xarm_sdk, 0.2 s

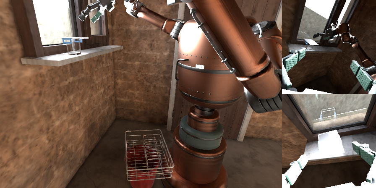R 644 -393 1237, 60 -47 -65, -62 -79 0, 138. L 545 34 1298, 0 -100 -8, -99 -2 15, 138. Camera 885 554 1182, -50 -78 -38, -85 53 2
right.set_servo_cartesian([643.6, -393.4, 1237.3, -179.7, -49.8, -38.3])
right.set_gripper_position(850)
left.set_servo_cartesian([544.6, 33.8, 1298.2, 118.3, -80.3, -27.7])
left.set_gripper_position(850)

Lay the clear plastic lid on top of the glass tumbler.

right.set_servo_cartesian([625.7, -379.4, 1245.9, -180.2, -50.7, -37.8])
left.set_servo_cartesian([544.7, 33.4, 1298.1, 118.6, -80.3, -27.9])
